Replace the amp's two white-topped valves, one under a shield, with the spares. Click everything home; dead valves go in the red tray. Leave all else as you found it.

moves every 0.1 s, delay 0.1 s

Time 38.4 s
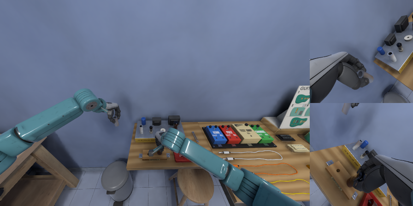C535 R504627334500600500477500597023t515527625i524566625m507566626e572599279 L441603359500600500481500402018t515471624i524437625m507437625e387567282

R507479538
R509480545
R509479547t501510498i500496499m499495498
R509479546t501511497m499494498e493475522
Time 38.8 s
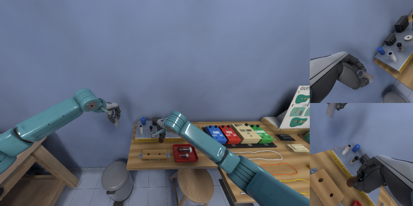C535 R507618351500600499477501597023t515527625i524566625m507566626e569591288 L441603359500600500481500402018t515471624i524437625m507437625e387567282

R508482541i499495499
R506494530
R504506519
R502513509
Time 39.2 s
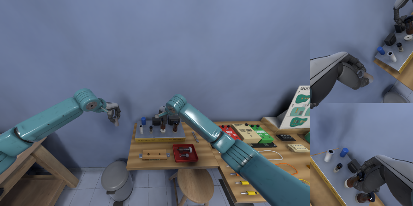C535 R510613365500600499477501597023t515528624i524566625m506565626e567584293 L441602359500600500481500402018t515471624i524437625m507437625e387567282

R500514502
R500510499
R500503499501500500500
R500500500
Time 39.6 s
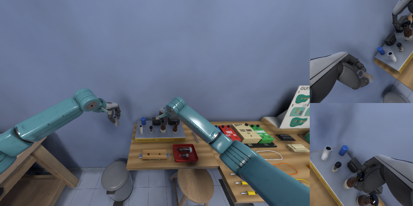C535 R510618367500600499477501597023t515528624i523566625m506565626e566586293 L441602359500600500481500402018t515471624i524437625m507437625e387567282

hold
hold
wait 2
R500503501
R500507501 Lt499490497m500505498
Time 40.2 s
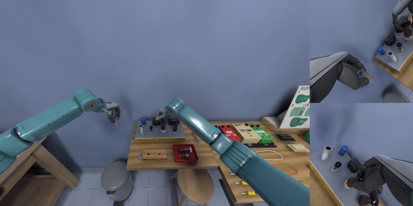C535 R510618367500600500477500597023t515528624i523566625m506565626e566586293 L441602359500600500481500402018t515471624i524437625m507437625e387567282

R500510501
R500509500
R500506500
Rt500510498
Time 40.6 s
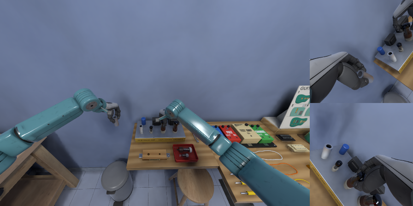C535 R510621368500600500477500597023t515528624i523566625m506565626e566587292 L441602359500600500481500402018t514470624i524437625m507436625e387567282

hold
hold
hold
Rt501519494i499491497m500491496
Rt502529490i498486496m500486494
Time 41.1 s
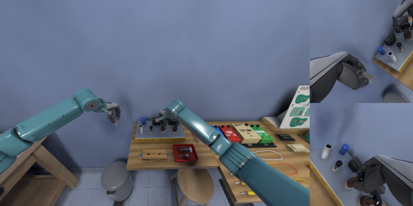C535 R510621368500600500477500597023t515527624i523565625m506565625e565587292 L441602359500600500481500402018t514470624i524437625m507436625e387567282

R501506499t503532488i498485495m500484493
R502510499
R502513498
R502514498
